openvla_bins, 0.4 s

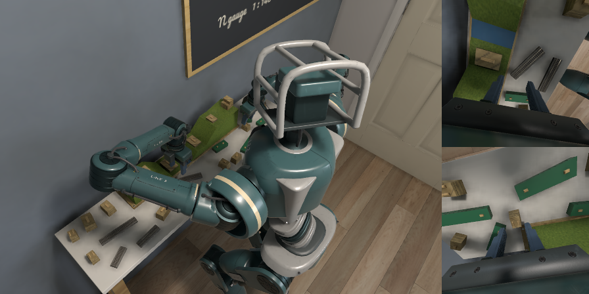R 116 -122 1411, -18 54 82, -65 56 -51, 39. L -160 75 1195, -4 66 75, 77 50 -39, 47. Base. Camera 1034, 3 -66 -75

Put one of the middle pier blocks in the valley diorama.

128 128 128 128 128 128 90 107 184 82 128 124 123 108 128 128 128
